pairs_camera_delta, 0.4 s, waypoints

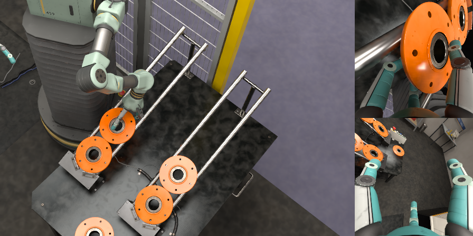R -665 -182 1708, 34 93 12, -81 35 -47, 142, tips 0 -82 147, 71 41 147, -71 41 147. L -227 6 2126, -36 69 63, -54 40 -74, 55, tips 0 86 146, 8 -5 146, -8 -5 146. Base. Camera 2052, 9 -45 -89

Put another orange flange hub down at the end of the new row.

R: position x=+0 y=+0 z=+0 thumb thumb_x=+0 thumb_y=+0 thumb_z=+0 index index_x=+0 index_y=+0 index_z=+0 middle middle_x=+0 middle_y=+0 middle_z=+0 | L: position x=-3 y=+2 z=+0 rotation rx=-0.4 ry=-0.3 rz=-0.1 thumb thumb_x=+0 thumb_y=+0 thumb_z=+0 index index_x=+0 index_y=+0 index_z=+0 middle middle_x=+0 middle_y=+0 middle_z=+0 | base forward=+0 left=+0 turn_left=+0.0
